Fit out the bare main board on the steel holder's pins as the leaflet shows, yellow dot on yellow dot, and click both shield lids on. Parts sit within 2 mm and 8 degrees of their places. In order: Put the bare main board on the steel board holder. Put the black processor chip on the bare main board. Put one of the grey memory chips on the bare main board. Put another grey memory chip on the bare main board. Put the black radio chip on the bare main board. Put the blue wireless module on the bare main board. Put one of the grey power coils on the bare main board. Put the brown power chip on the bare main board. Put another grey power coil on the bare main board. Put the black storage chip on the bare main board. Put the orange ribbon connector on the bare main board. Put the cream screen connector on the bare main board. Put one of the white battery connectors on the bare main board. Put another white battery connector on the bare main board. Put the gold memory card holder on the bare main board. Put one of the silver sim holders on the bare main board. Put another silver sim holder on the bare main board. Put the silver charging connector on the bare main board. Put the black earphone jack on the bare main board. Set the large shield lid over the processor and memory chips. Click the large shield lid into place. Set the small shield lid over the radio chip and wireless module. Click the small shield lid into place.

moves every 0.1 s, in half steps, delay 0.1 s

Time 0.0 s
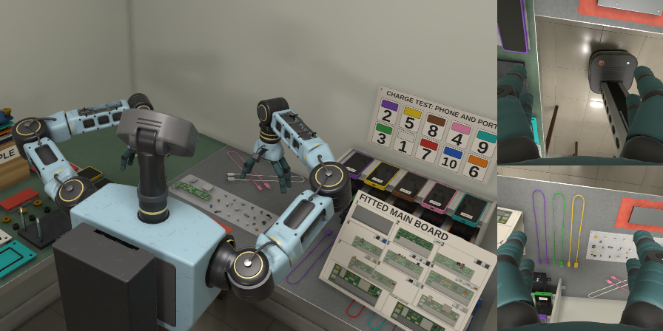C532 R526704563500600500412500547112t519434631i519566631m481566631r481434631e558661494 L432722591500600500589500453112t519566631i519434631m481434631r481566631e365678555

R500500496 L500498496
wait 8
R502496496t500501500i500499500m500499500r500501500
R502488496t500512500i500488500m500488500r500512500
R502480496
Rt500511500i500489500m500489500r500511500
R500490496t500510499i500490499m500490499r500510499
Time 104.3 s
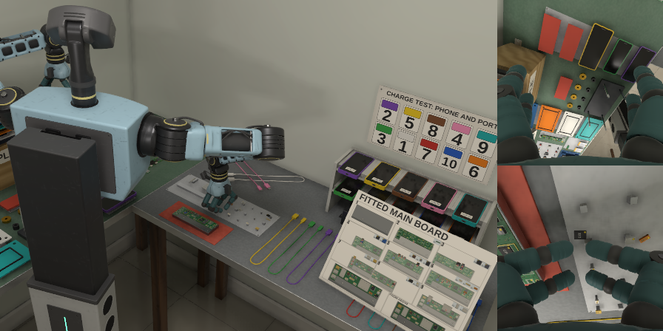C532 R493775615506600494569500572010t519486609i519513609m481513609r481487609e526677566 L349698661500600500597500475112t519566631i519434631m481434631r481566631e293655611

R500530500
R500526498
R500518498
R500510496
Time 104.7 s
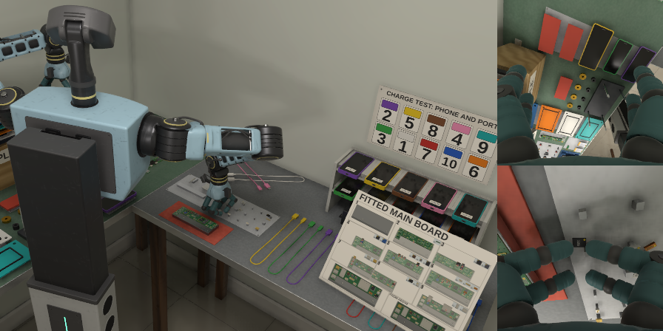C532 R493780615506600494569500572010t519486609i519513609m481513609r481487609e525678569 L349698661500600500597500475112t519566631i519434631m481434631r481566631e293655611

R500504498
hold
Rt500500501
Rt500504501i500496501m500495500r500505501
hold
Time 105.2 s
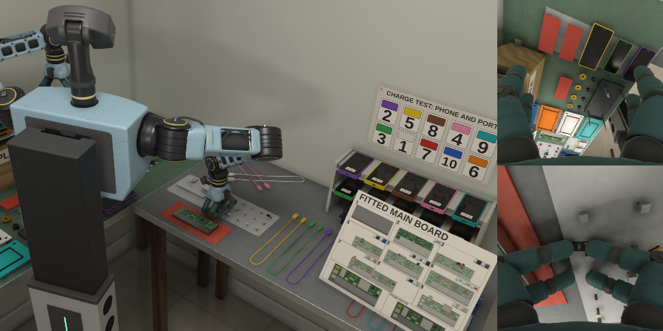C532 R493781615506600494569500572010t519487609i519513608m481513609r481487609e524678569 L349698661500600500597500475112t519566631i519434631m481434631r481566631e293655611

Rt500505500i500496500m500495500r500505500
Rt500505500i500495500m500495500r500505500
Rt500499500i500500499m500495500r500505500
Rt500501499i500499499m500500499r500500499
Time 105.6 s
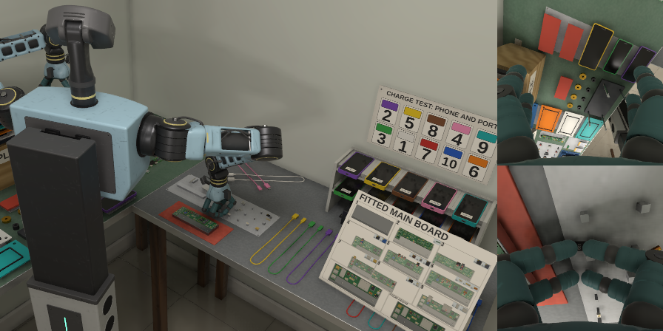C532 R493780615506600494569500572004t519490610i519510610m481507609r481492609e525678569 L349698661500600500597500475112t519566631i519434631m481434631r481566631e293655611

Rr500499499
hold
Rt500501500
hold
hold
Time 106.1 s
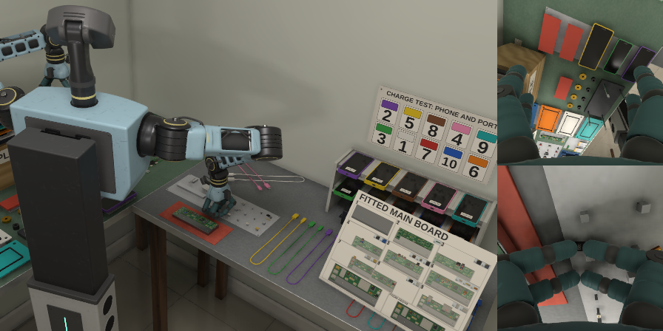C532 R493780615506600494569500572004t519490609i519510609m481508608r481492609e524678569 L349698661500600500597500475112t519566631i519434631m481434631r481566631e293655611

R500498498
R500492498
R500480496
R500470492500498500500
R497462474500494500500
R493458454500488500500
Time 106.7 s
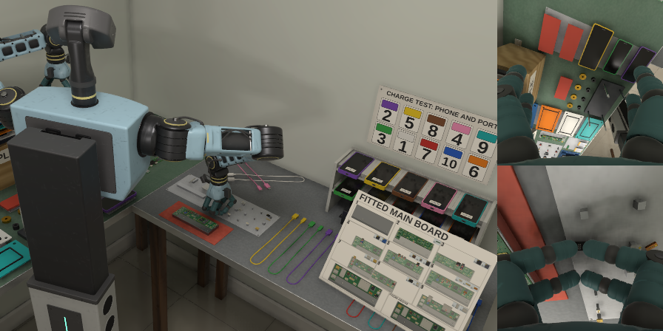C532 R493777614506600494569500572004t519490609i519510609m481508608r481492609e526676566 L349698661500600500597500475112t519566631i519434631m481434631r481566631e293655611

R488462430500484500500
R486470416500482500500
R486484420500484500500
R488492434498488500500
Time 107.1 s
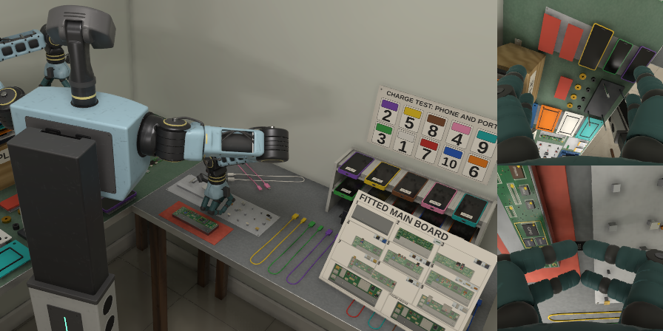C532 R491771603507600496562499578004t519490609i519510609m481508608r481492609e529674556 L349698661500600500597500475112t519566631i519434631m481434631r481566631e293655611

R491500454498490500500
R493504470498492500500
R496504482
hold
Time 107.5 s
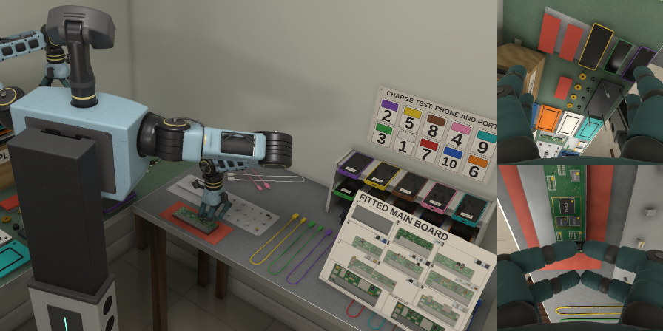C532 R490771596507600495558500582004t519490609i519510609m481508608r481492609e530674552 L349698661500600500597500475112t519566631i519434631m481434631r481566631e293655611

hold
hold
hold
R500510500
R500520500
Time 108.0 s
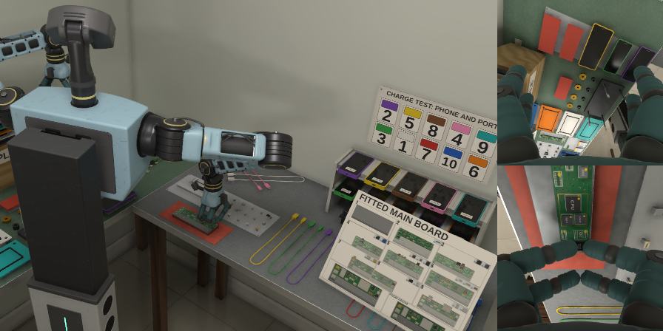C532 R490771595507600495557500582004t519490609i519510609m481508608r481492609e530674552 L349698661500600500597500475112t519566631i519434631m481434631r481566631e293655611

R500526498
R500524498
R500518498
R500512498
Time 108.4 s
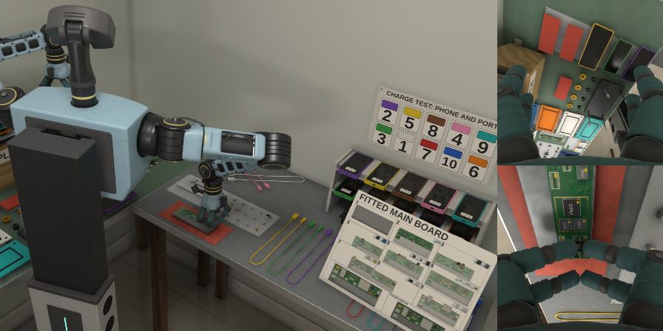C532 R490776595507600495557500582004t519490609i519510609m481508608r481492609e529676554 L349698661500600500597500475112t519566631i519434631m481434631r481566631e293655611

Ri500499500
Rt500499500i500501500m500501500r500499500
Rt500497500i500503500m500503500r500497500
hold
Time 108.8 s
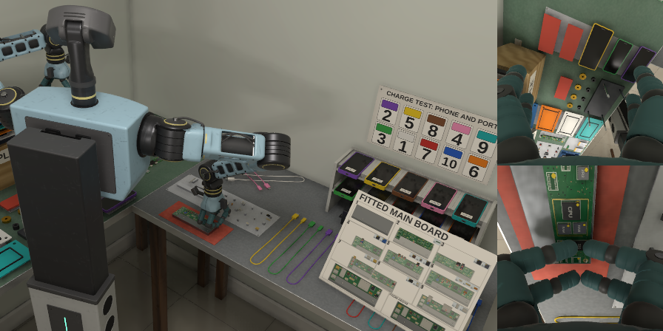C532 R490777595507600495557500582005t519490609i519511609m481508608r481492609e529676554 L349698661500600500597500475112t519566631i519434631m481434631r481566631e293655611

Rt500499500i500501500r500497500
Rm500502501
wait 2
R500494498
R500488498i500499500
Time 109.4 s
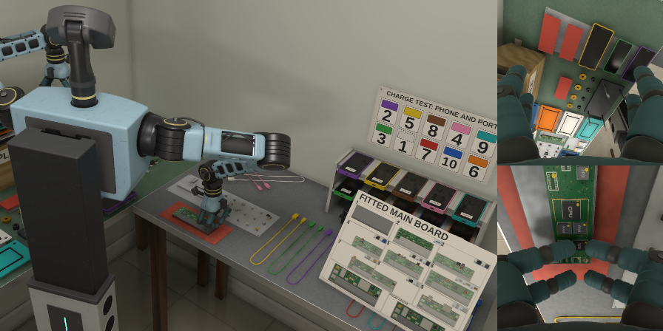C532 R490777595507600495557500582008t519488609i519512609m481512609r481488609e529676554 L349698661500600500597500475112t519566631i519434631m481434631r481566631e293655611

R502484502500504500500t500501499i500499499m500499499r500501499
R502482506500510498500i500499500m500499500r500500501
R506484512498520496500r500501500
R508486516496528496500i500499500m500499500
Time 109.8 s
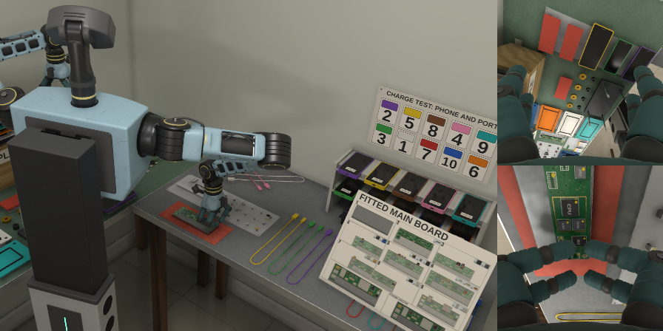C532 R490774596507600495560500580006t519489608i519511609m481511609r481489609e529675554 L349698661500600500597500475112t519566631i519434631m481434631r481566631e293655611

R511488524494538494500e495496528
R515490532494542494500e493496534
R521492541494546494500
R523494549494546494500
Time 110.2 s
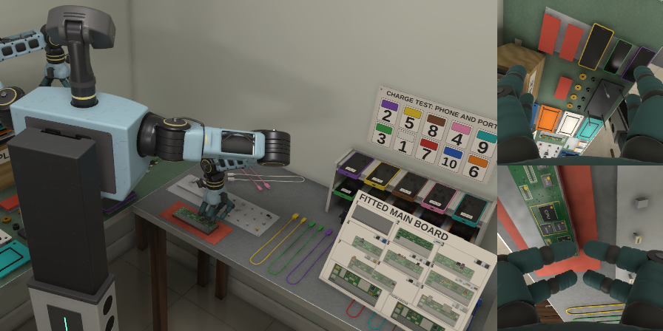C532 R492772600509599490576500565006t519489608i519511609m481511609r481489609e529675559 L349698661500600500597500475112t519566631i519434631m481434631r481566631e293655611

R525498553492546494500
R526500557492546496500
R526502559492546496500
R526502559492546496500
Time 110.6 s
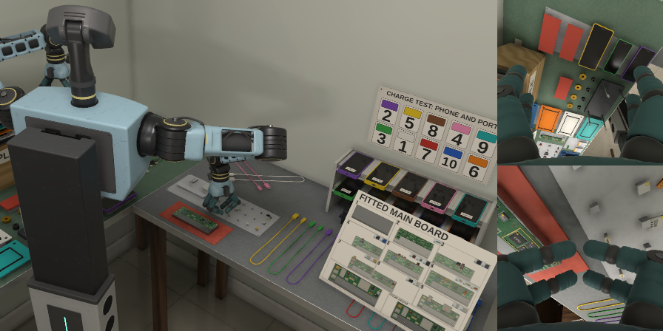C532 R497772609508598482590500543006t519489608i519511609m481510609r481489609e526676566 L349698661500600500597500475112t519566631i519434631m481434631r481566631e293655611

R524502559492546496500
R524504557492546498500
R521506551492544498500
R519506545494542498500
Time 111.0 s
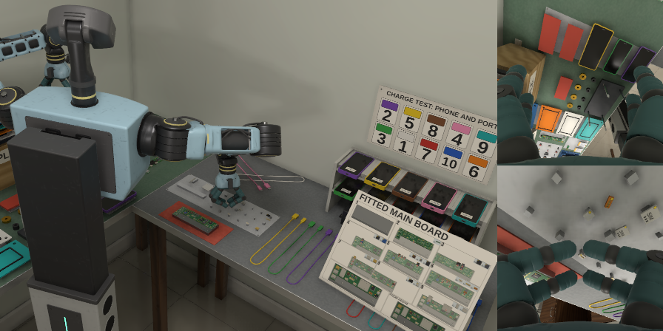C532 R501773619504597475599500517006t519489608i519511609m481510609r481489609e522678574 L349698661500600500597500475112t519566631i519434631m481434631r481566631e293655611

R515504534494536498500
R511504524496530500500
R506502514498520500500
R502502508500512500500
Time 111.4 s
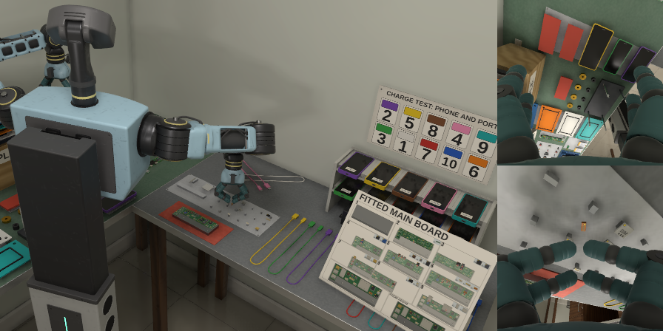C532 R503774625499596471600500496006t519489608i519511609m481510609r481489609e519680578 L349698661500600500597500475112t519566631i519434631m481434631r481566631e293655611

R500500504500506500500
hold
hold
hold
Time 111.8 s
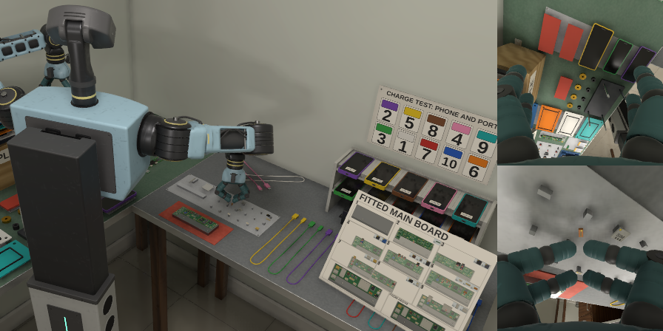C532 R503774626497596471600500492006t519489608i519511609m481510609r481489609e519681578 L349698661500600500597500475112t519566631i519434631m481434631r481566631e293655611

R502508496
R502518496500498498500
R502524496
R500522496
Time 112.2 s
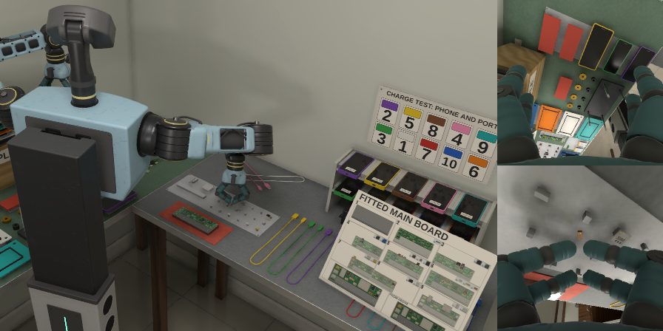C532 R504776626498596471600500492006t519489608i519511609m481510609r481489609e518682579 L349698661500600500597500475112t519566631i519434631m481434631r481566631e293655611

R500518498
R500512498
hold
hold
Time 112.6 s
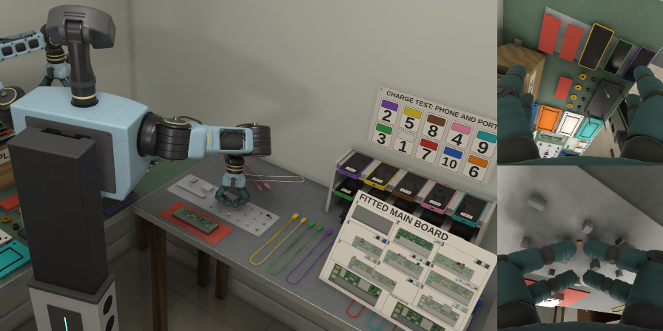C532 R504779626498596471600499493006t519489608i519511609m481510609r481489609e517683580 L349698661500600500597500475112t519566631i519434631m481434631r481566631e293655611

hold
Rt500504500i500495500m500495500r500505500
hold
Rt500504500m500495500
Rt500502501m500498500
